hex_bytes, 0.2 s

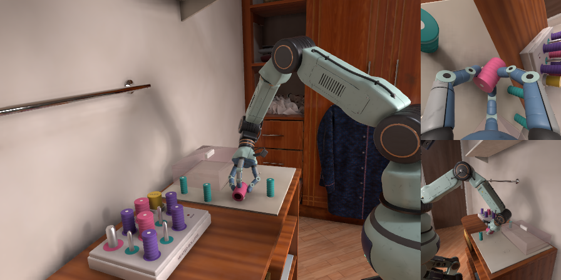R 79 438 935, -23 71 -67, -94 -34 -5, 35, tips 0 -29 146, 19 11 144, -22 15 146. Base. Camera 486, -2 27 96, 100 7 0

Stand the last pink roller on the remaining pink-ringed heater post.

8CE875712800800800DD38008177F87F47F88007FF7E37FC800800800
